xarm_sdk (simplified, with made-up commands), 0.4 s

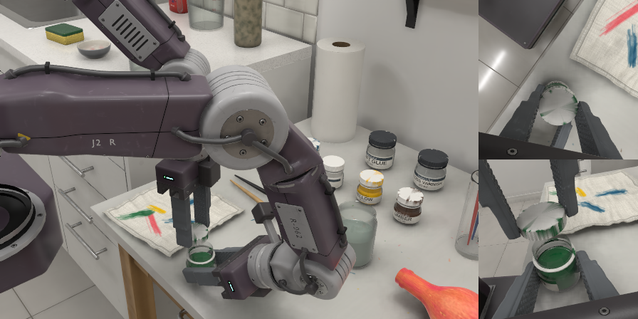R 377 -158 20, -14 85 -50, 99 16 0, 48. L 372 -141 90, 0 0 -100, 92 40 0, 46. Camera -14 -720 624, 55 66 -50, 77 -64 0
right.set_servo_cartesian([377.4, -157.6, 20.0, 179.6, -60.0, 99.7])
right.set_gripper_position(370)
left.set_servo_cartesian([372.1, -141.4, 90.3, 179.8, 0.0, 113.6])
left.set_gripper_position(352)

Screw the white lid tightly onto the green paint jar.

right.set_servo_cartesian([377.4, -157.9, 20.0, 179.6, -60.0, 99.7])
right.set_gripper_position(295)
left.set_servo_cartesian([376.4, -153.2, 72.9, 179.8, 0.2, 113.6])
left.set_gripper_position(275)
